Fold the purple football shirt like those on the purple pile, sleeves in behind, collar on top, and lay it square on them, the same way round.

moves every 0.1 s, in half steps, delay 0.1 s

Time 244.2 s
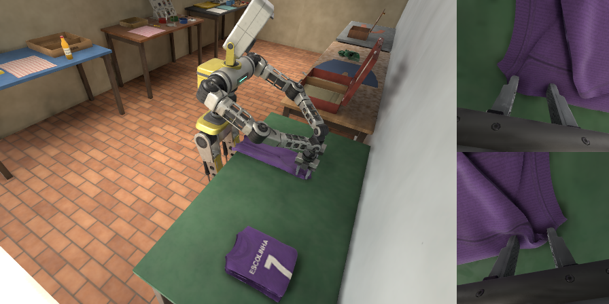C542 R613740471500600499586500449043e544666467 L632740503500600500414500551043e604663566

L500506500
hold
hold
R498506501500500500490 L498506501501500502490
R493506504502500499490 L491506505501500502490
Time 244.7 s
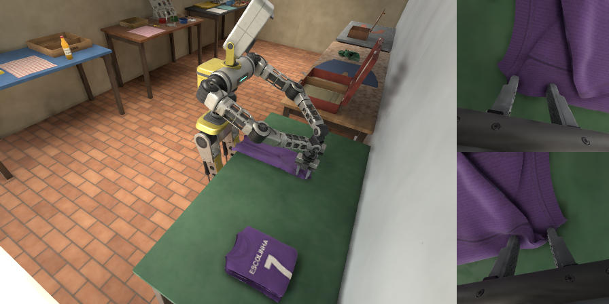C542 R613741471500600500586500449043e544666467 L632740503500600500414500551043e604663566

R488506507502502499490 L486508508498500501490
R486506508500502500490 L486508511500500500490
R485506509498500501490 L486508511501500502490
R489508504500500500490 L489508509501500502490
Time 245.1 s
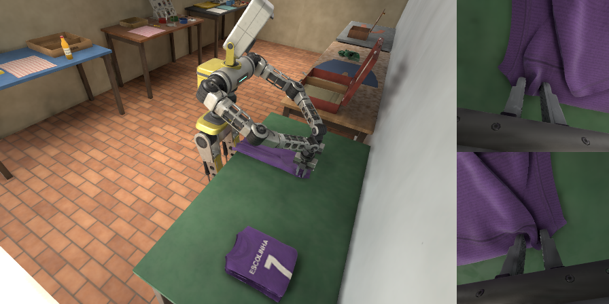C542 R611741473501600500586500449021e542667464 L630740504500600500414500551019e605664568

R492508502500500500490 L492508507500500500490
R496508500500500500493 L496510505500500500493
R496508500501500502494 L498510504501500502495
R497508499
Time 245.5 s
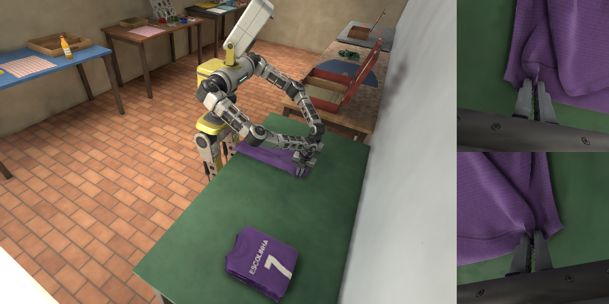C542 R610740474501600500586499449006e540668463 L628740505500600499414500551005e606664570

hold
R497506499
hold
R499508498498500501490
hold
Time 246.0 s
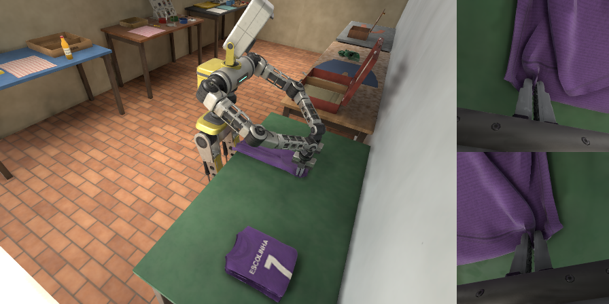C542 R610740474501600500586499449004e540668463 L628740505500600499414500551005e606664570

hold
hold
R497492499 L498494504502500499500
R495476499499502503500 L497478507
R491462501 L495464508502500499500
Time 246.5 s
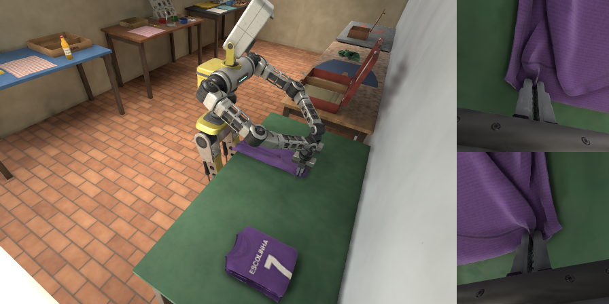C542 R610740474501600500586499449004e540667462 L628740505500600500414500551005e606663571

R488452507 L491452508503500501490
R483448510 L483448510
R476448514 L476448514500500500500
R469448518500500500500 L469448518499500498500
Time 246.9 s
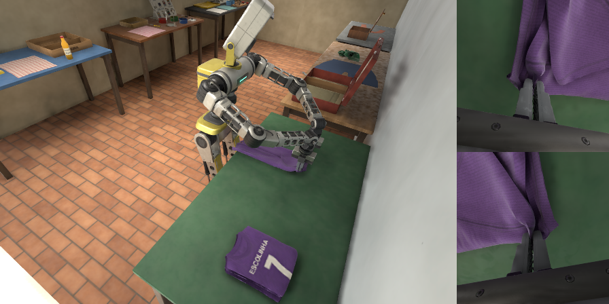C542 R607730475500600500586500448004e538664457 L626730507500600501414500551004e609659575

R464448521498500497500 L464450521498500497500
R460452524496500493500 L460452524496500493500
R459454525494500490500 L457454526494500490500e513474541
R457456526493500488500 L459456525493500488500
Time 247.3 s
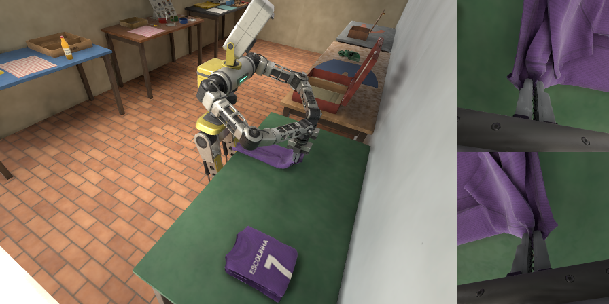C542 R599719480503600498586496448004e532662449 L618719511504600498414504551004e612655584

R457456526492500486500e476482472 L459456525492500486500
R459458525492500486500 L459458525492500486500
R459458525492500486500 L457458526493500488500
R459460525493500488500 L459460525495500487500
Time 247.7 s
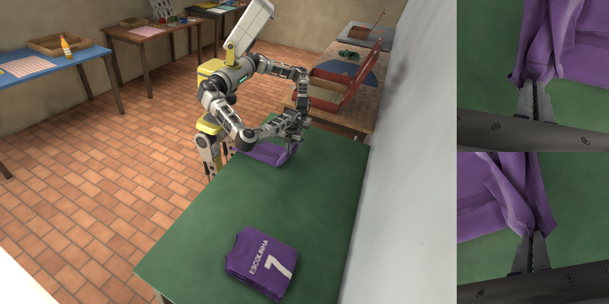C542 R590709485514599492584484449004e527658443 L609709517514599492415516550004e614650592

R459462525491500489500 L459462525494500485500
R457468526491500489500 L457468526493500488500
R458474527493500488500 L457472526494500490500
R459480525494500490500 L459480525494500490500
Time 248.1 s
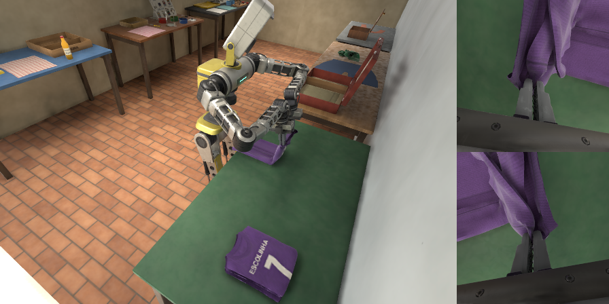C542 R580700491524596486582472450004e525656441 L599701523524596486417527549004e615647596

R462486522495500491500 L461486521495500491500
R467492519496500493500e505488501 L466492520496500493500
R472496516497500495500e509474499 L472496516498500492500
R483498510498500497500e507480500 L485500509
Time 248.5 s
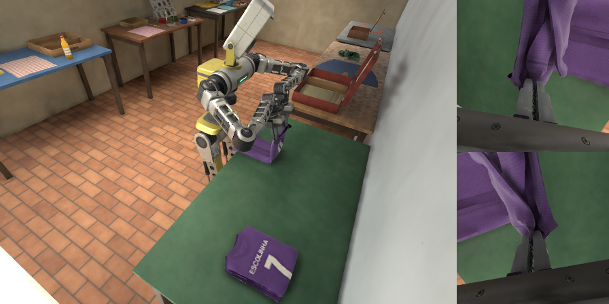C542 R572697496531593482580464452004e525655441 L591697528530594482419535547004e615647597

L495500503
hold
hold
hold
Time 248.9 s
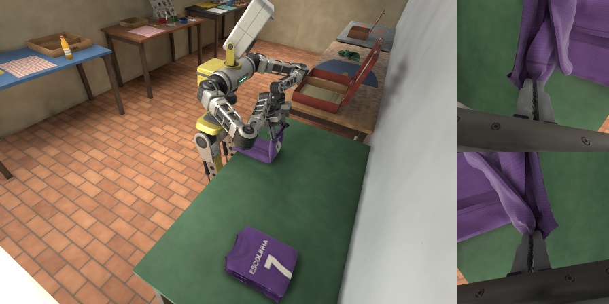C542 R570697497532593481580463452004e526653441 L589697529532593482420537547004e615647596

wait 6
L502500499
R502500499 B499500500
R503500498 L503500498 B498500500
R505500497 L503500498 B497500500
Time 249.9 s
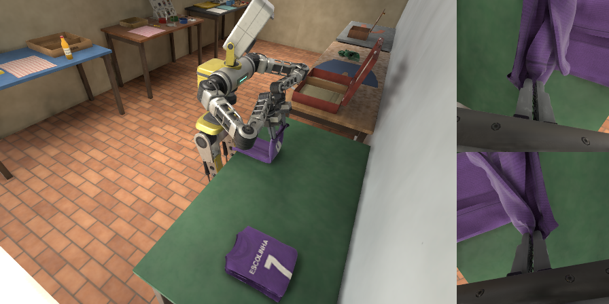C542 R570697497532593481580463452004e526653441 L589697529532593482420537547004e615647596

R507500496 L505500497 B497500500
R507500496 L509500495 B496500500
R509500495 L510500494 B495500500
R510498494 L510500494 B494500500
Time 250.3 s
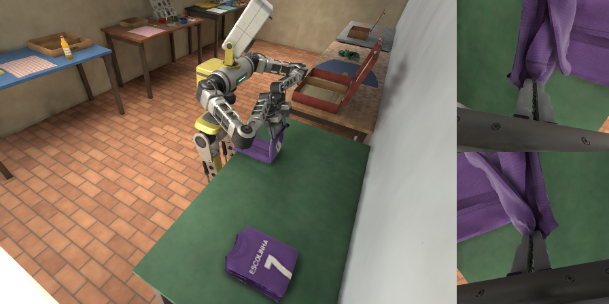C542 R570697497532593481580463452004e524653441 L589697528532593482420537547004e614647597

R512498493 L511500496 B493500500
R514500492 L515500494 B492500500
R514500492 L515498491e502492503 B492500500
R515500491 L515498491e502492503 B491500500
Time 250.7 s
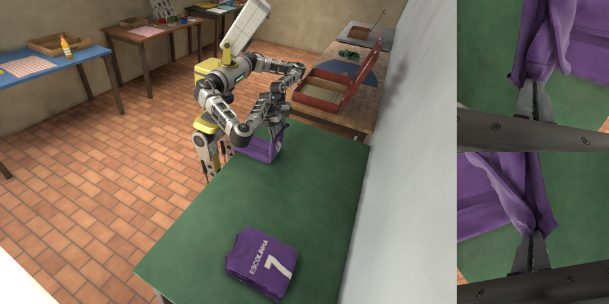C542 R570697497532593481580463452004e522652443 L589697529532593482420537547004e611647599

R517502490 L517500490e502496503 B490500500
R517500490 L517500490499500498500e501500502 B489500500
R519498489 L519500489e501498502 B489500500
R520500486 L521500488 B488500500
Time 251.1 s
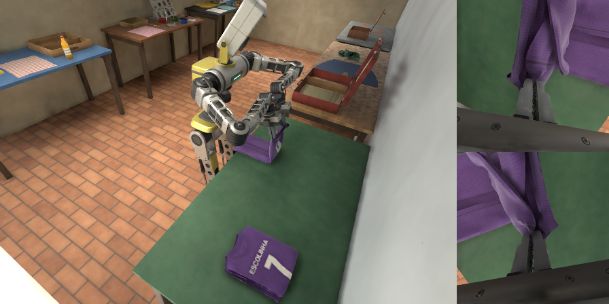C542 R570697497532593481580463452004e518652445 L589697529532593482420537547004e607645601

R521500485 L522500487 B488500500
R522500487 L521498485 B487500500
R524500486 L524500486 B486500500
R524500486 L524500486 B486500500
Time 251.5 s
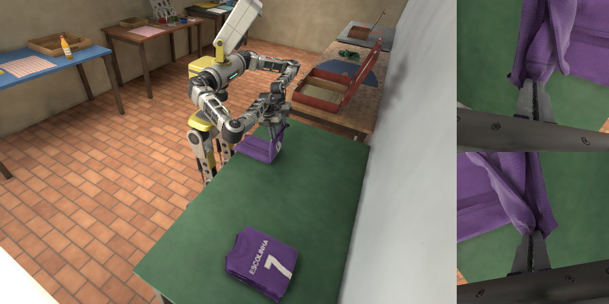C542 R570697497532593481580463452004e513651447 L589697529532593482420537547004e603645603

R524498486 L524500486 B485500500
R528500484 L526500485 B485500500
R528500484 L526500485 B484500500
R528498484 L528500484 B484500500
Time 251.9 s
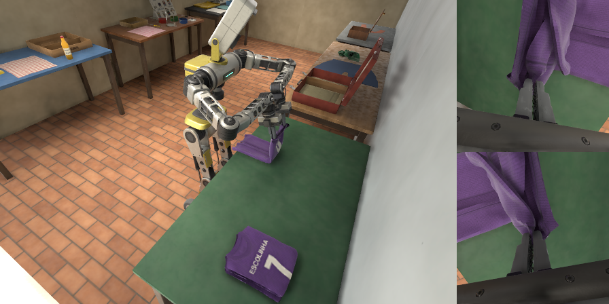C542 R570697497532593481580463452004e508651451 L589697529533593482420537547004e597645606

R528498484 L528500484 B484500500
R528500484 L529498483 B484500500
R529500483 L529498483 B483500500
R529500483 L529500483 B483500500
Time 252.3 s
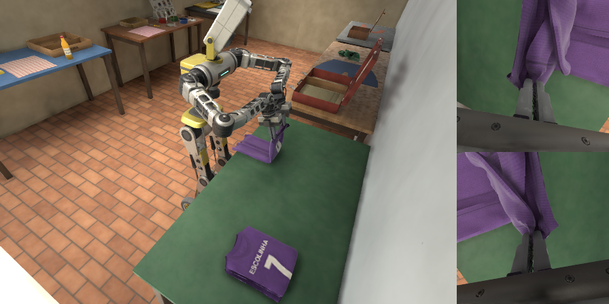C542 R570697497532593481580463452004e503650455 L589697529532593482420537547004e591645608

R528500484 L529500483 B483500500
R529500483 L529500483 B483500500
R529500483 L529500483 B483500500
R529498483 L529500483 B483500500
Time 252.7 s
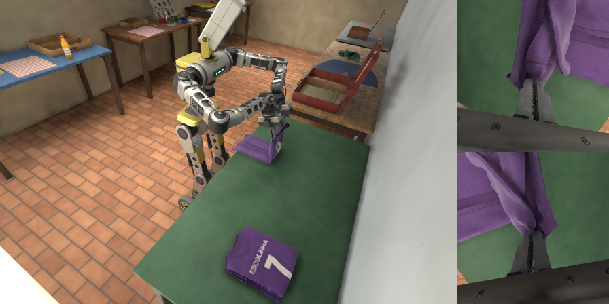C542 R570697497532593481580463452004e498650461 L589697529532593482420537547004e584645610

R528498481 L529500483 B483500500
R528500481 L529500483 B483500500
R529500483 L529500483e500490488 B483500500
R528500484 L528500484e499494487 B484500501
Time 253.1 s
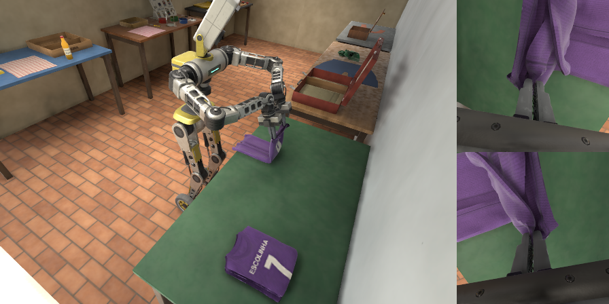C542 R570697497532593481580463452004e494649466 L589697529532593482420537547004e578645611

R528500484 L528498484e498500485 B484500501
R528500484 L528498484e498500485 B484500500
R528500484 L528500484e498498485 B484500499
R526498485 L526500485 B485500500
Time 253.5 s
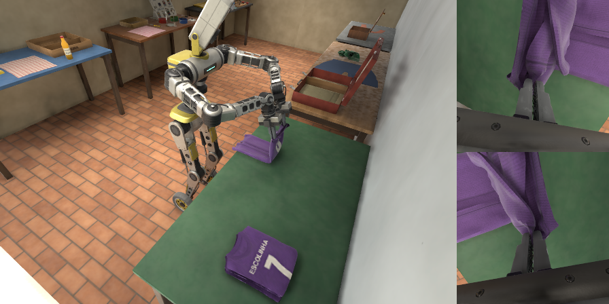C542 R570697497532593481580463452004e490649472 L589697529532593482420537547004e571644611

R526500485 L526500485 B485500500
R526500485 L526500485 B486500500
R524498486 L524500486 B486500500
R522500487 L522500487 B487500500
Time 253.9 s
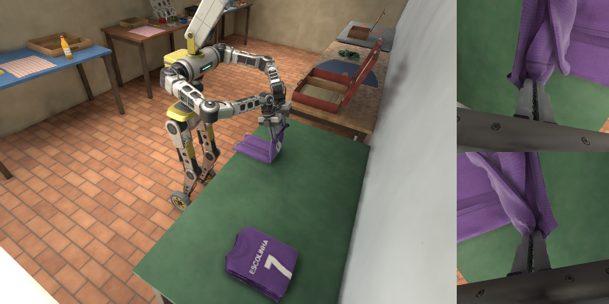C542 R570697497532593481580463452004e487649478 L589697529532593482420537547004e565644611

R521500488 L521500488 B487500500
R521500488 L521498488 B488500500
R520500486 L521500488 B488500500
R518500487 L519500489 B489500500
